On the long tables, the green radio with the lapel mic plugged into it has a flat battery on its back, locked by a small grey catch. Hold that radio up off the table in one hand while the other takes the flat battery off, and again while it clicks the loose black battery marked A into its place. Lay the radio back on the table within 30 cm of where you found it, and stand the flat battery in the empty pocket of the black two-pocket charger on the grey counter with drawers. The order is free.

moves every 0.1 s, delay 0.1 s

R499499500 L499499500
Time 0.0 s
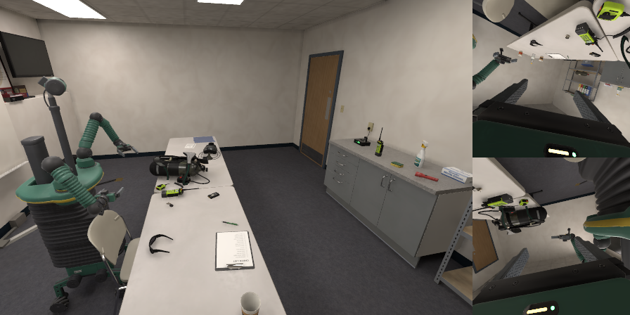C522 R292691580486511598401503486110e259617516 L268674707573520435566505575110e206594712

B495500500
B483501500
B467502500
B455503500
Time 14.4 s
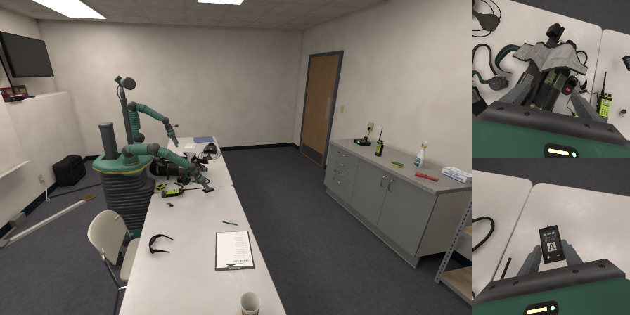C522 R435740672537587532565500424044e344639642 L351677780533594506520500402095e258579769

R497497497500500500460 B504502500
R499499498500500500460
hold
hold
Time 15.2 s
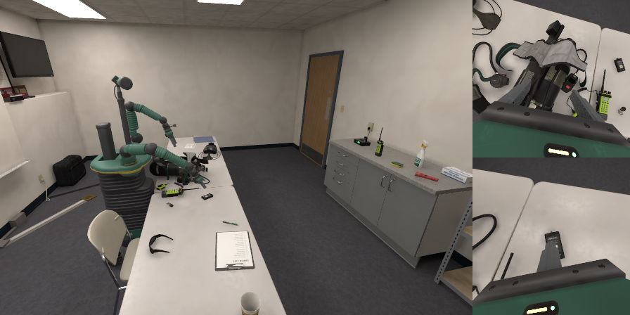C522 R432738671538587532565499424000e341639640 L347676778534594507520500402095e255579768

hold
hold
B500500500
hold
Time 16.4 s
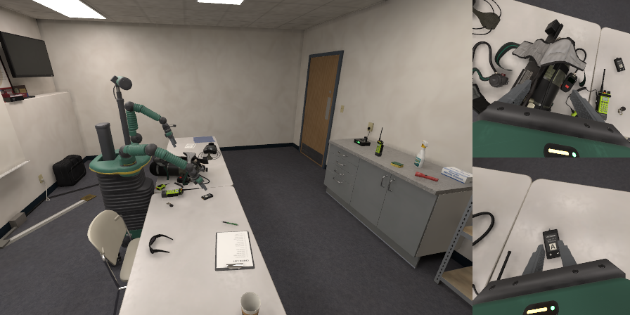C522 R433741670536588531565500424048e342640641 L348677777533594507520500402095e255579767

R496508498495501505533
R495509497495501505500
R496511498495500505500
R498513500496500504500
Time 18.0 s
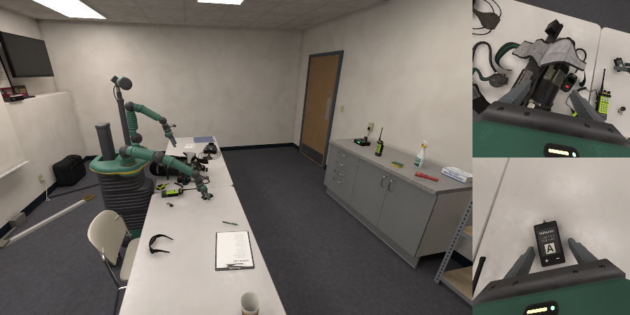C522 R436763672527594522564500423066e349660654 L348677777533594507520500402095e255579767

R499499501500500500460
R499499500500500500490
R499499500500500500490
R499499500500500500490
hold
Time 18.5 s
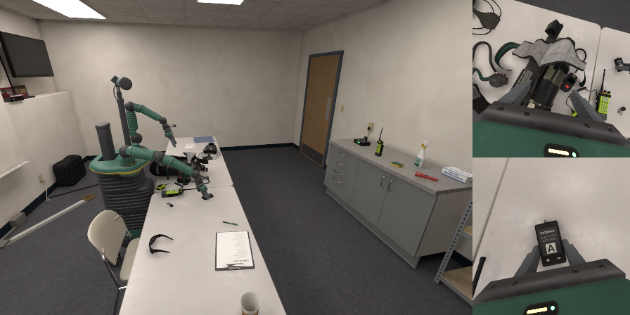C522 R436763672526594522564500423054e349660655 L348677778533594507520500402095e255579767

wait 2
R498498501
R497495501
R495488500
R492474499
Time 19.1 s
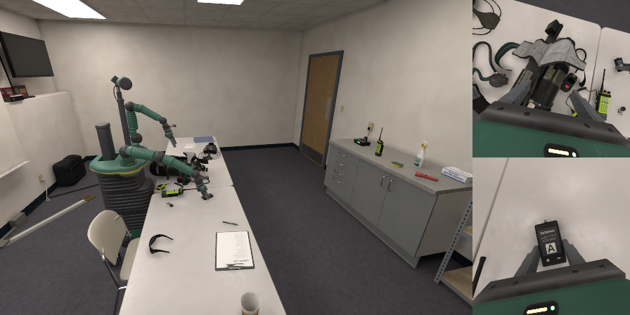C522 R435763672526594522564500423054e349658654 L349677777533594507520500402095e255579767

R488462498
R485454498
R485456497
R488466499
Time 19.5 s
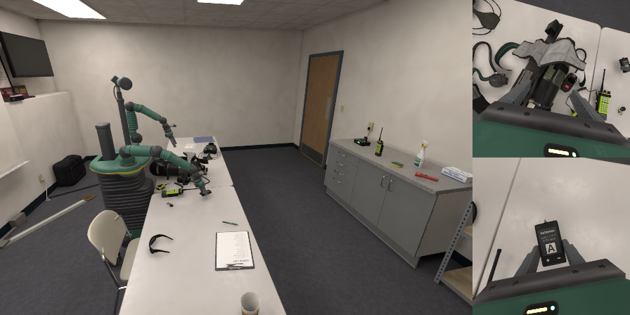C522 R431748671527594522564500423054e345640649 L348677777533594507520500402095e255579767

R492478500
hold
hold
hold
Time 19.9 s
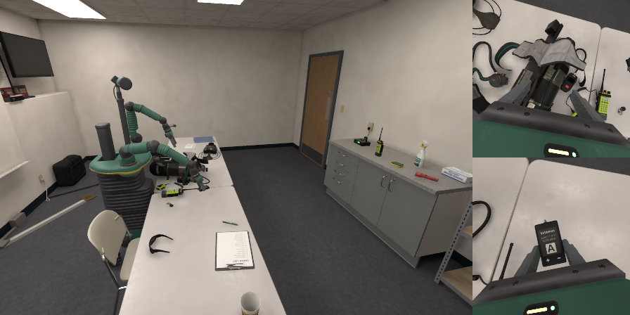C522 R428741670526594522564500423054e344635648 L348677778533594507520500402095e255579767

hold
hold
B494498500
R499497500 B483493500
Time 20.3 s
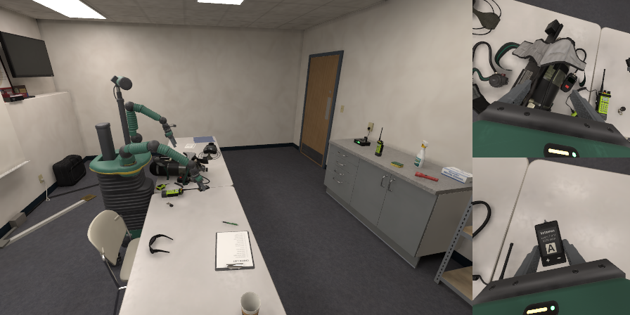C522 R428741670526594522564500423054e343635647 L348677777533594507520500402095e254579767

B469487500
B458482501
B451479501
B448479500
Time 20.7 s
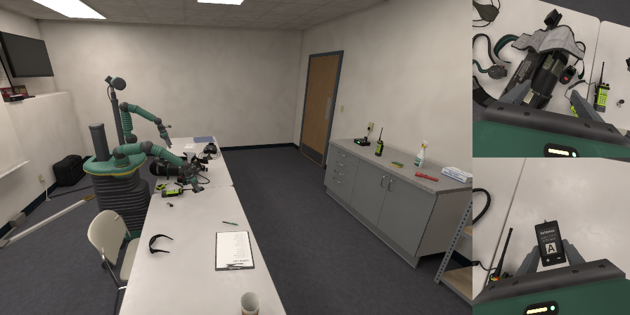C522 R412740660526594522564500423054e328635637 L332677767533594507520500402095e239579756

B449480500
B455482501
B465486501
B478491500
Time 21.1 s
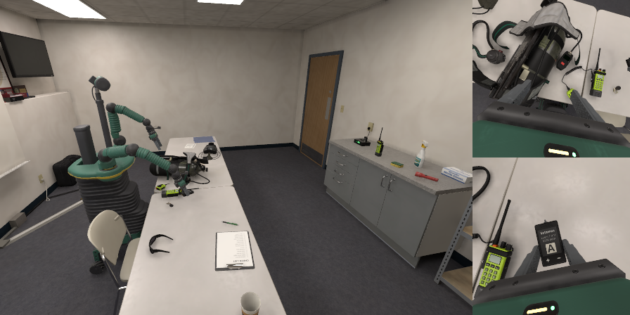C522 R394740648526594523565500424054e311635626 L314676754534594507520500402095e221579745

hold
hold
hold
hold
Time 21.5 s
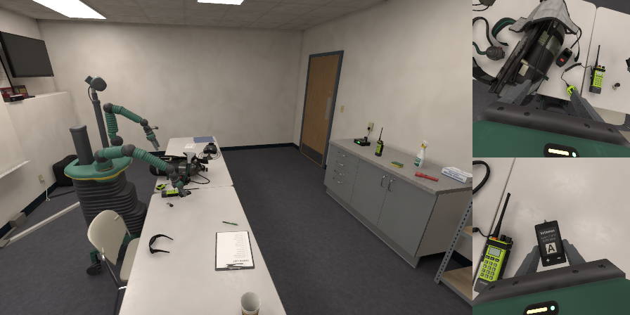C522 R393741647526594522565500424054e309635625 L314677755533594507520500402095e220579744

hold
hold
hold
hold
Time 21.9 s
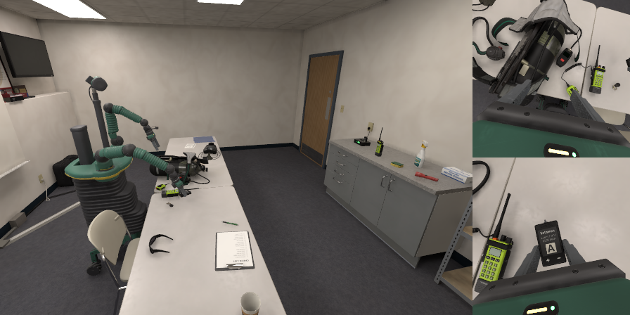C522 R393741647526594522564500424054e309635624 L313677754534594507520500402095e219579744

hold
hold
R498497500 L498499500
R498500498500504500500 L499501497
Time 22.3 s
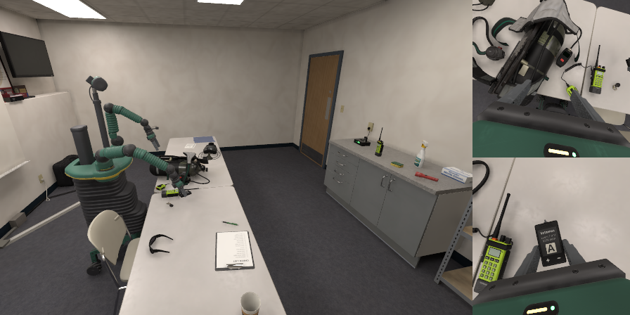C522 R393741647526594522564500424054e309635624 L313677754533594507520500402095e220579744

R497503494500508500500 L502505493
R496508490500515500500 L505511487
R495512485500521499500 L508516481
R493515483500525499500 L509520474
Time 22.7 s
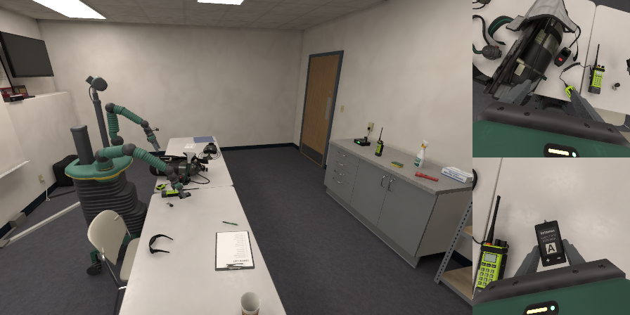C522 R392745643530594517548500412054e309633626 L315682748533594507520500402095e224579746

R493515481500526500500 L511523470
R493516481499526500500 L512525468
R492517482499526500500 L513525468
R493516484499522500500 L513524469
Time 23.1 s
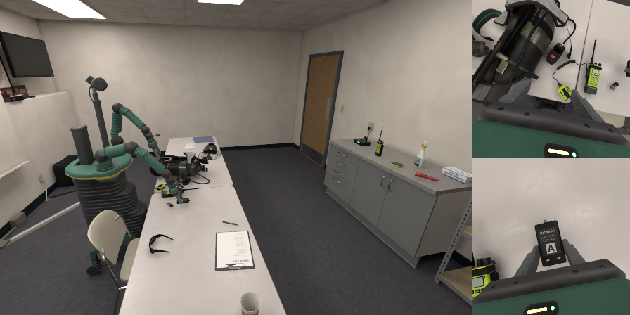C522 R389753635535594504511500401054e311632633 L321692735533594507520501402095e239581752

R494516487500517500500 L512524469
R496517493500510500500 L511524468
R498517497500505500500 L511525468
R499513500 L512525469
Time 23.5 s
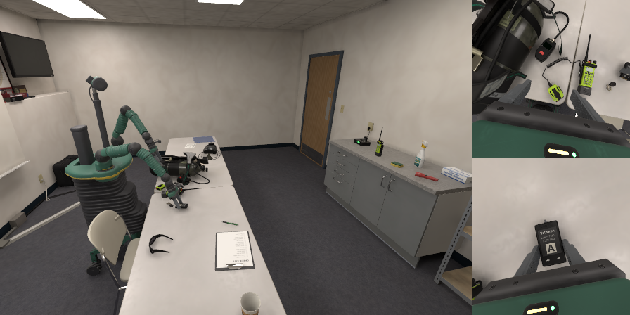C522 R388761631534594498494500400054e313637636 L326703721533594507520500402095e255587750

R499507500 L513524470
L512524470
R498499501499500500526 L512524470
L512524469e527525481
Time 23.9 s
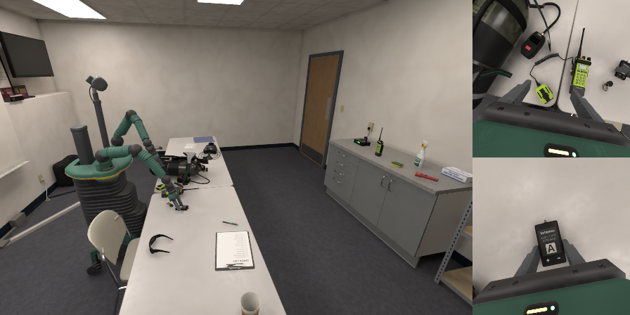C522 R388763631534594497494500400055e314639637 L332715708533594507520500402095e268596742

L513524469e526527481
L513524470
R499498503 L513524470
R497494502 L513524470
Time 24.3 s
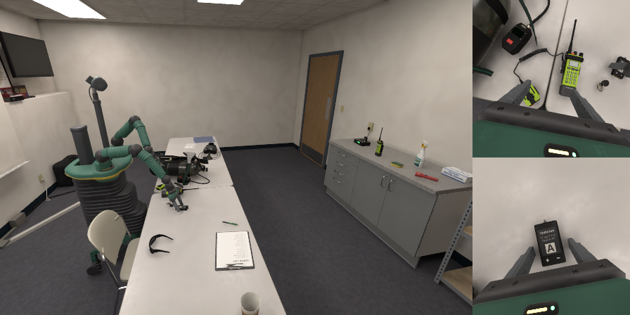C522 R388763631534594497494499400080e314639637 L337726694533594507520501402095e278607733

R494486501 L513524470e519533482
R491475501 L511521473e519534489
R488467501 L509517477e516531492
R488470501 L507511484e511524493
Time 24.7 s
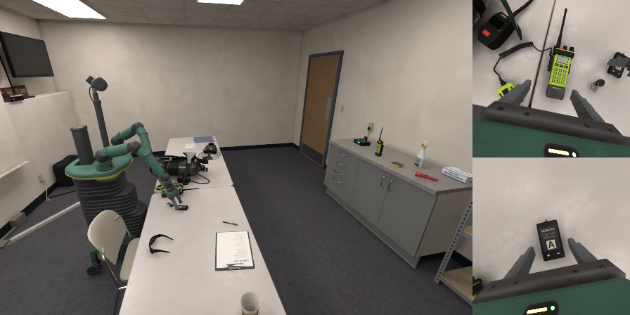C522 R385755631534594497494499400080e311630638 L342736682533594507520501402095e285621727

R491478501 L504506490e507516497
R495488501 L502502497
hold
hold
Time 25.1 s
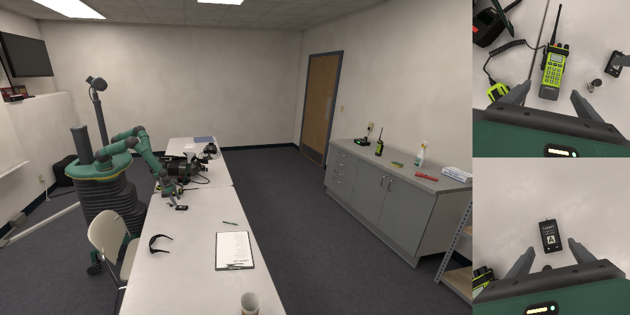C522 R383749631534594497494499400080e309625638 L344738680533594507520500402095e287625726

hold
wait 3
L499498500
hold
L499498500
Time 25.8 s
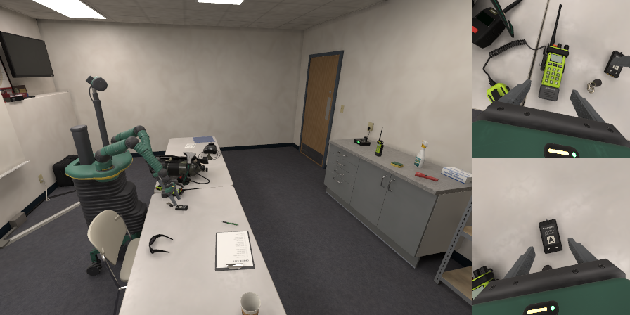C522 R383749631534594497494499400080e309625638 L344738680533594507520500402095e287625726

hold
hold
R497496502503503501500 L502505501500500500495
R494494503505506503500 L505512501
R491492504509511507500 L508523502e509524497
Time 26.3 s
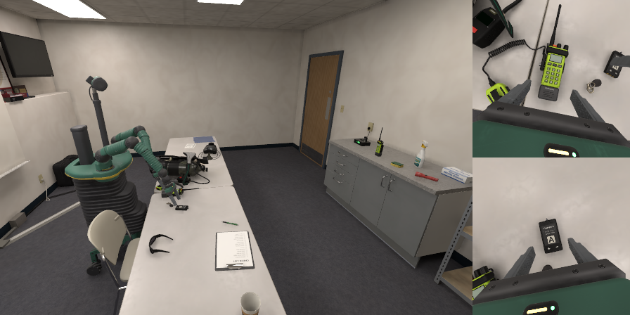C522 R382749631533594499491502400080e308624636 L345740680533594507520500402090e288627725

R488489506512516509500 L511530503e511531499
R486488506515520511500 L512533504e510533501
R485487508516521512500 L510530503e509533500
R485486508516520512500 L507523502e506527501
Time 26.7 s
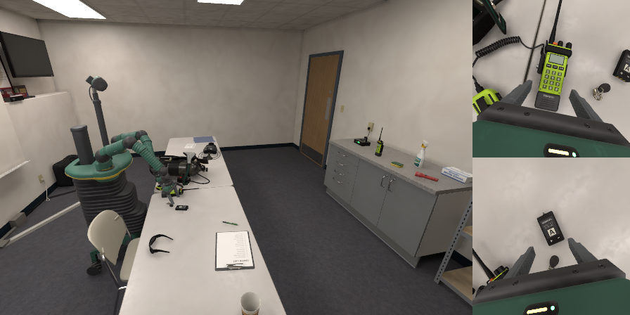C522 R378745633523597507470514406080e307623633 L349751680533594507520500402090e291637725

R486486508516520512500 L505515502e503518501
R486486508516521512500 L502507502e502511499
R486485508516521512500 L501502501e501506500
R486485508516520511500
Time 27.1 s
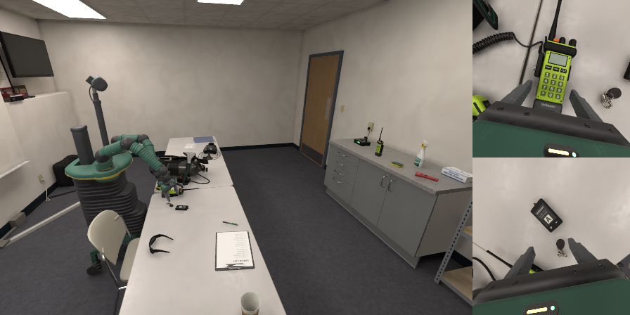C522 R372740636510596527437527427080e305624626 L352759681533594507520500402090e293645725

R487485509516520511500 L499498501500499499460
R487485509516520512500 L498498501500499499460
R487485508516521512500 L498498500500500500460
R487485508516521512500 L499498500500500500460
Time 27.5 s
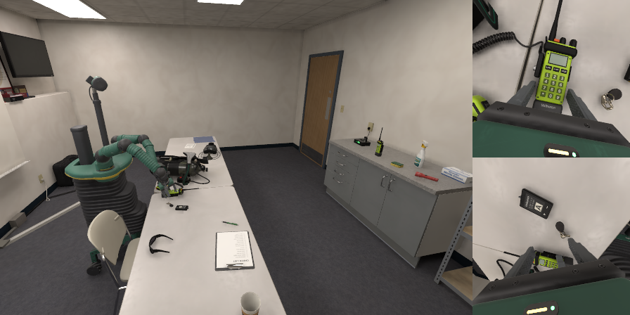C522 R367734640505589546414528457080e302624620 L352759681534594507521500402060e293645725

R488484508516520512500 L499498500499500500460
R489484508516520511500 L499498500499501500490
R489484507516520511500 L499496501500501500490
R488484507516521512500 L499488500500500500490
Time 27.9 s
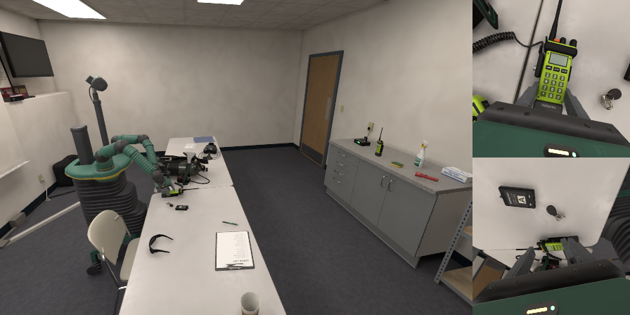C522 R363728643508577563402518490080e298624614 L352759681534594507520500402058e293645725

R488484507516520512500 L499478500499500500500
R487484509515517514500 L496466501496501498500
R485485511515513516500 L492460503492502497500
R483487513515509519500 L488461503486503497500e495460531
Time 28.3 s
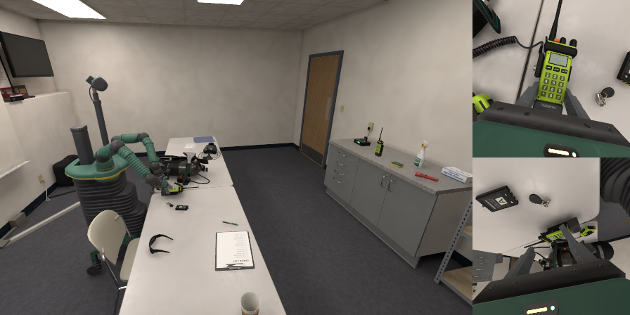C522 R358722646513563576402498519080e295623609 L351750681534594503519496402058e292634730

R481489513516506522500 L484467503482504496500e492462536
R482490513515503522500 L482472503480504496500e489465531
R483490513514502520500 L480475504479504496500e489472531
R483490512514503519500 L477477504479505497500e496490550
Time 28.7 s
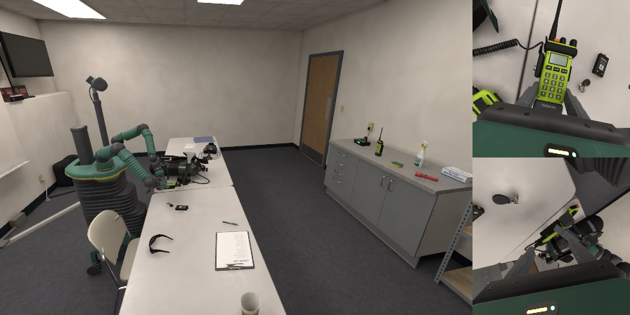C522 R352718651503548588410464523080e297630608 L345738682538589476513469406058e287619745

R483490512514503520500 L474478503478506498500
R483489513514503521500 L476475503477505497500
R483488514515503522500 L477472503475505496500
R483488514516503523500 L477469503474506495500e480564588
